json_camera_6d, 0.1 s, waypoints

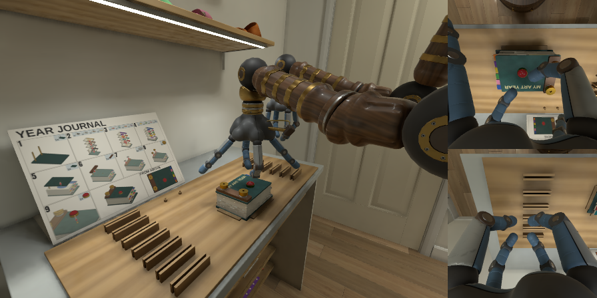R 243 -58 887, 1 96 29, -99 5 -12, 38, tips 0 -29 179, 29 0 179, 1 28 179, -28 0 178. L 82 71 627, 1 96 30, 12 29 -95, 38, tips 0 29 163, 144 0 159, 0 -29 163, -146 0 158. Base. Camera 1168, -1 -95 -30
{"right": {"position": [0.243, -0.058, 0.887], "rotation": [0.126, 0.290, -0.949, -0.992, 0.045, -0.118], "gripper": 0.038, "thumb": [0.000, -0.029, 0.179], "index": [0.029, 0.000, 0.179], "middle": [0.001, 0.028, 0.179], "ring": [-0.028, 0.000, 0.178]}, "left": {"position": [0.082, 0.071, 0.627], "rotation": [0.992, -0.047, 0.114, 0.123, 0.292, -0.949], "gripper": 0.038, "thumb": [0.000, 0.029, 0.163], "index": [0.144, 0.000, 0.159], "middle": [0.000, -0.029, 0.163], "ring": [-0.146, 0.000, 0.158]}, "base": [0.000, 0.000, 0.000]}

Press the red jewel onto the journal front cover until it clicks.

{"right": {"position": [0.242, -0.058, 0.887], "rotation": [0.121, 0.296, -0.948, -0.993, 0.047, -0.112], "gripper": 0.038, "thumb": [0.000, -0.029, 0.179], "index": [0.029, 0.000, 0.179], "middle": [0.001, 0.028, 0.179], "ring": [-0.028, 0.001, 0.179]}, "left": {"position": [0.080, 0.063, 0.623], "rotation": [0.993, -0.042, 0.109, 0.117, 0.293, -0.949], "gripper": 0.046, "thumb": [0.000, 0.034, 0.164], "index": [0.146, 0.000, 0.158], "middle": [0.000, -0.035, 0.165], "ring": [-0.145, 0.000, 0.159]}, "base": [0.000, -0.001, 0.000]}
